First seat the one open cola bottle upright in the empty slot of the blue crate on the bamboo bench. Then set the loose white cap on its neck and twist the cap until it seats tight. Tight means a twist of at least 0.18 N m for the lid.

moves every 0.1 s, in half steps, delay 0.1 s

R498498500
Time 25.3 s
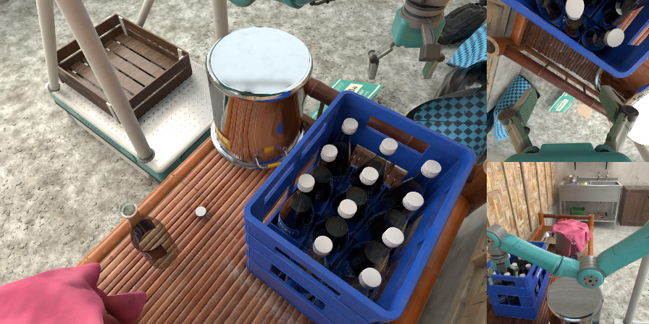C558 R579619376506600493400507506096

R494496499500504500500
R489496498498512498500
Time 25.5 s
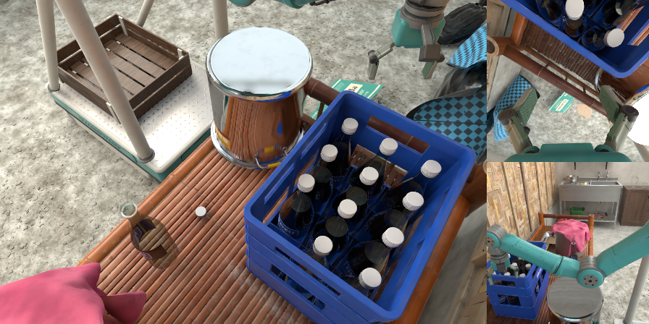C558 R579619375506600493401507507096

R479496495497524496500
R466498491497538494500
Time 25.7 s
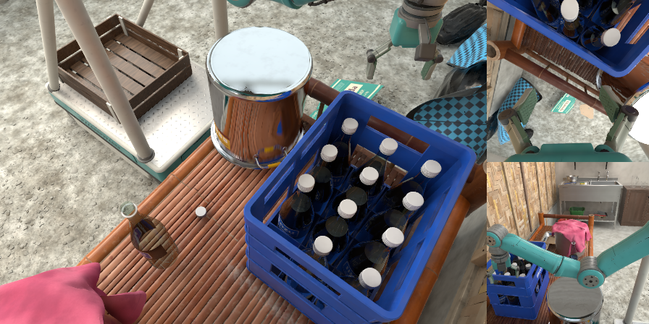C558 R577619375507599491402508516096

R453498483495554493500
R442498479494568489496
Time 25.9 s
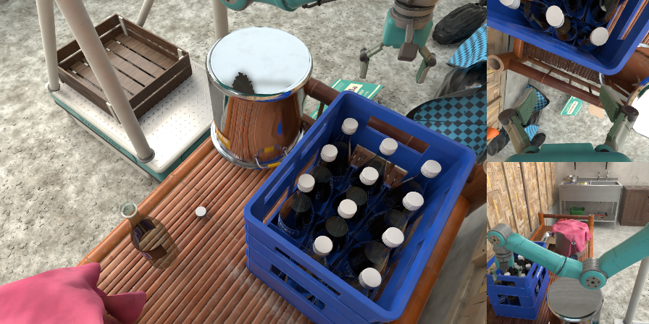C558 R572619373507599488407511535096

R434498478494580485500
R425496476493588481494
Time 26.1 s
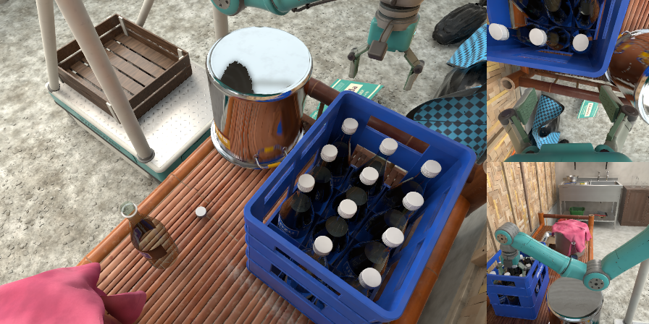C558 R565619370509598483422518561096

R421496472495592479500
R419498473496594474497
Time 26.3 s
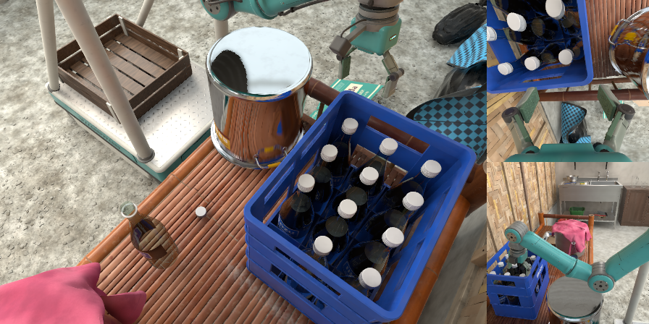C558 R556619367510597478450525583090

R421498472496594472500
R421496472495592470500
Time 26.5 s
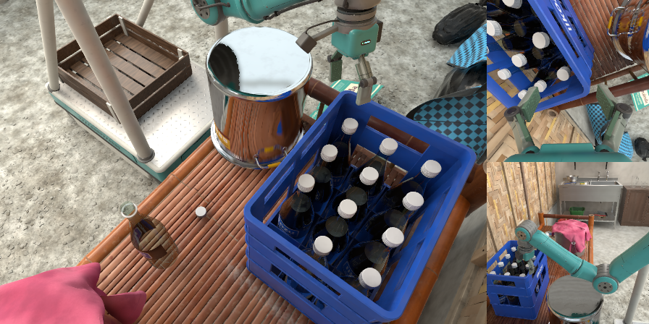C558 R548619364512595472485530594089

R421496472497590468500
R421496472496590464497
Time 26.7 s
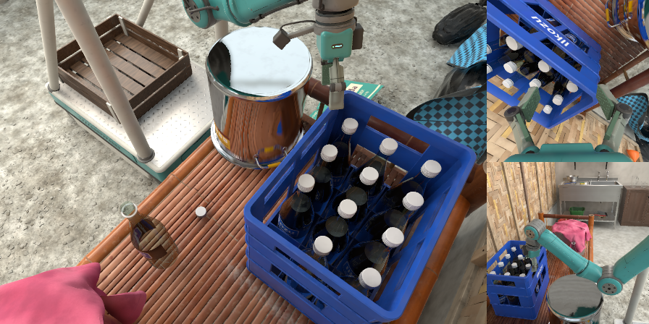C558 R539618361513593467521530593089

R419496474498590462500
R419496474497588458500
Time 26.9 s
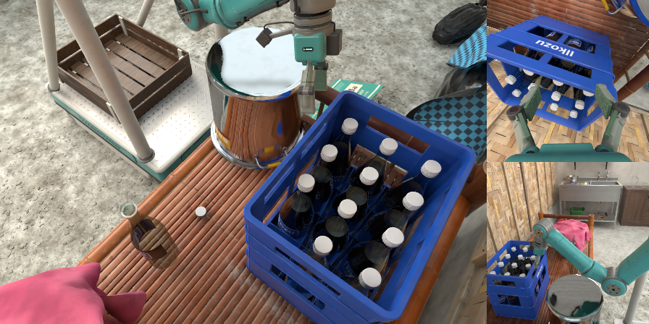C558 R530618358514591461555525579086

R421498472499588456500
R421500472501586455497
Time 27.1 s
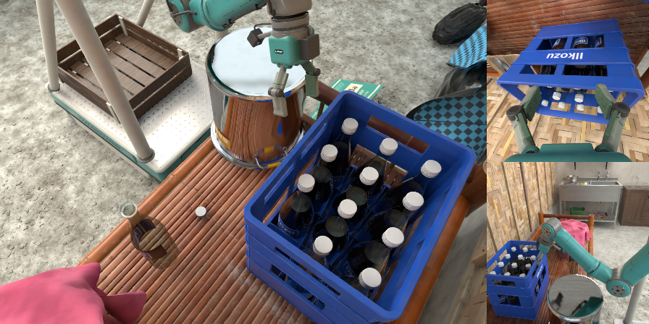C558 R521618355516588456582514556086

R421500472503584453500
R421500474502584451500
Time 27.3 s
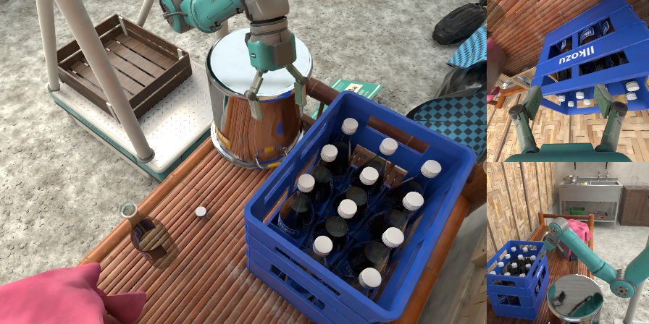C558 R513618352516586451596497527083

R419504474504584449500
R419508474506582446496
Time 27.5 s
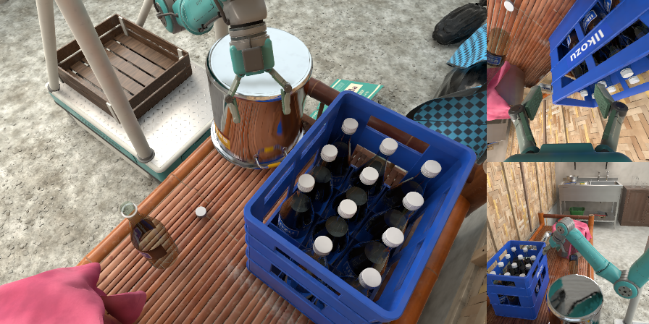C558 R504619349517583448597478496083

R419510473508580446500
R419512474509580444500
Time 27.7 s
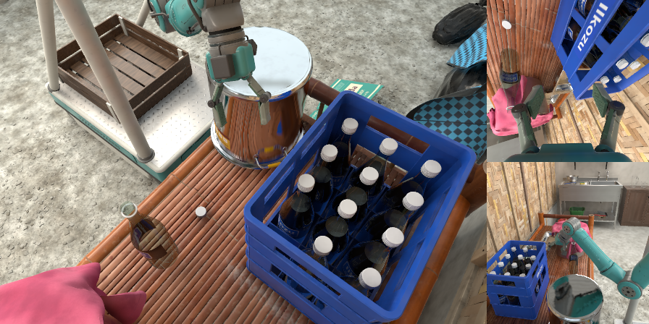C558 R495620345518582445585459466079

R419510474509580444500
R421510474511578444497
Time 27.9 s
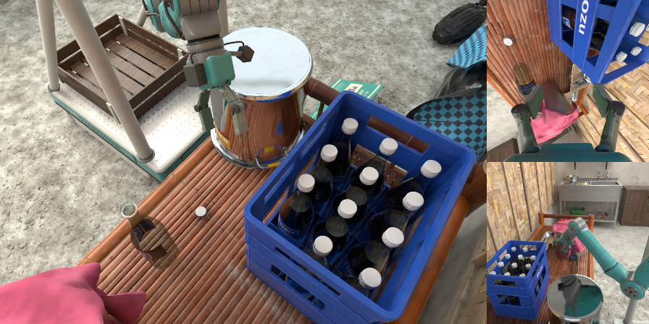C558 R486622342518580443560445442079

R421510472511578442500
R419512474511578440500
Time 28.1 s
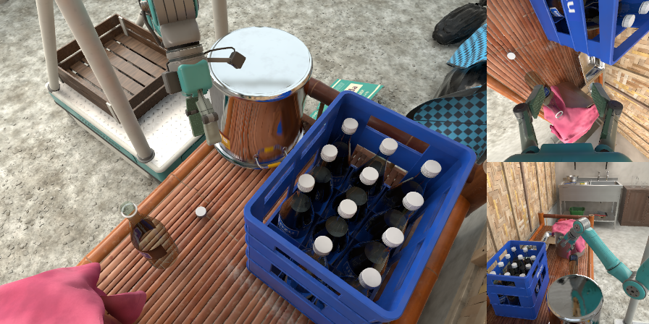C558 R478623339519579441527438426076

R419512474511576440500
R419512474511574440497
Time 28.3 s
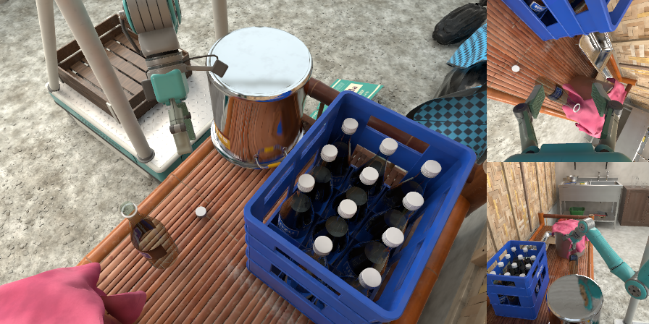C558 R469625336519577439490439421076

R419512474511574440500
R419512474512574437500
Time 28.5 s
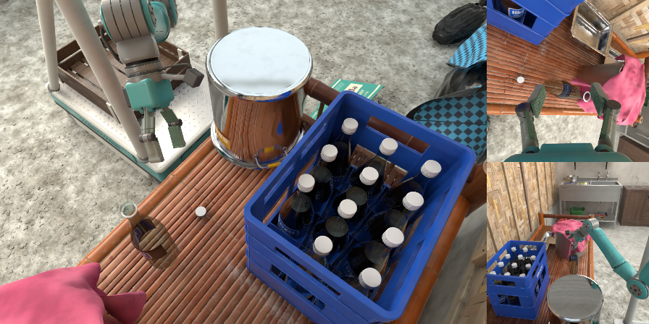C558 R460626333520575437455449426073

R423510476511570440500
R430508479509562444500
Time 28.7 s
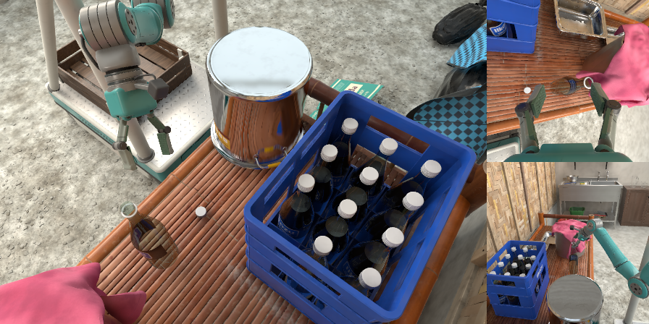C558 R451628330520573435427467440073

R443508483509552452500
R453504485508542460497
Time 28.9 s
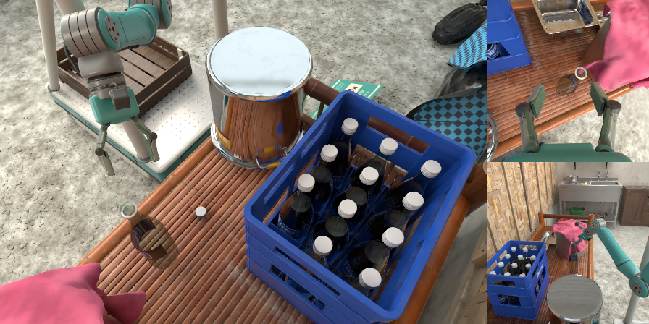C558 R445629328521572434412484456073

R466502489506532473500
R477502494503520483500
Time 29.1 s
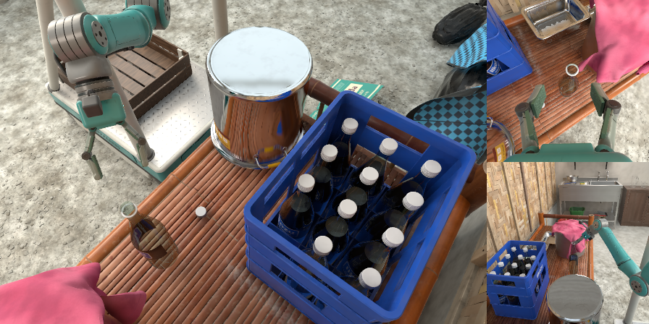C558 R441630326520571433406496467073

R488500498500510490500
hold
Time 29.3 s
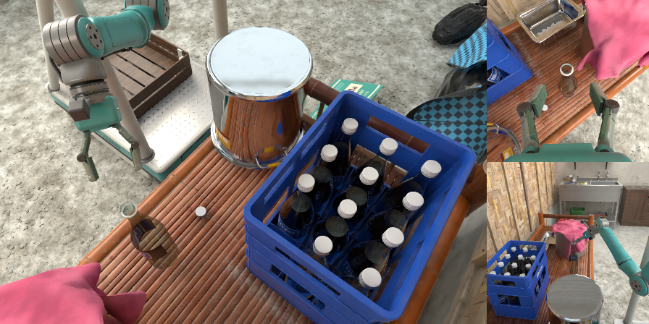C558 R439630326520571432404500471070

hold
hold
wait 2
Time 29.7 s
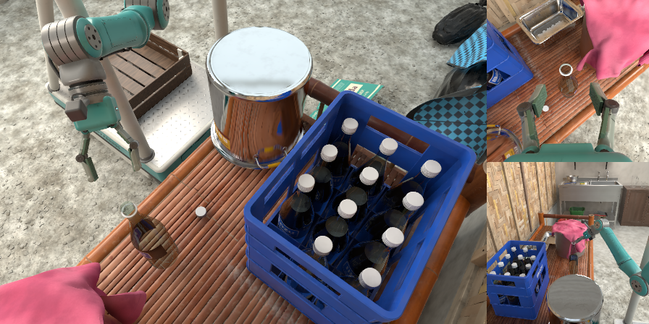C558 R439630326520571432404500471070

R498498500
R498496502
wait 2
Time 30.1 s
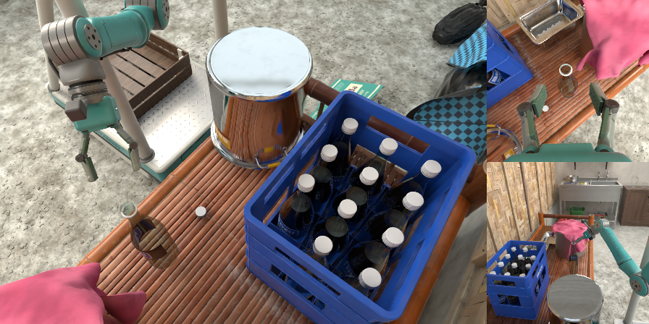C558 R439630326520570432404500471070

R500498502500500500497
R501504496500500500497
R506514489
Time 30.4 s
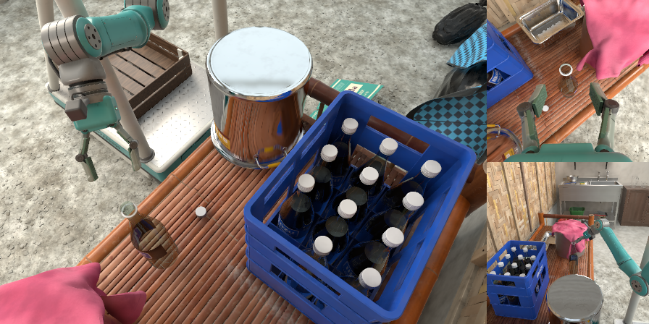C558 R439630326520571432404500471070

R511526478
R513536468
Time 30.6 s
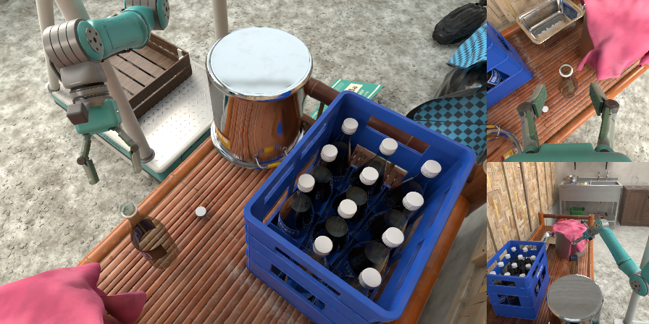C558 R440632324520571432404500471068

R513540466500500500488
R511538468500500500482
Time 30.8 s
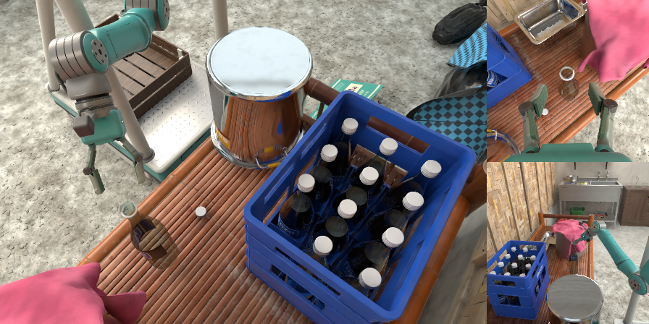C558 R442637320520571432404500471064

R510534474
R507526479
